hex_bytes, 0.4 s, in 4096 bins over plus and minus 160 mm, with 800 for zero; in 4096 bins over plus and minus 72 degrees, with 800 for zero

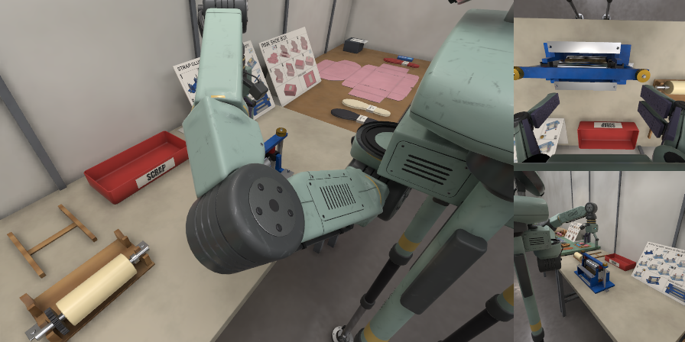R -48 333 513, 0 100 0, -59 0 -81, 120. Base. Camera 1385, 2 65 76, 100 -3 0

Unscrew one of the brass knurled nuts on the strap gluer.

8459A98007FE801836557800800800
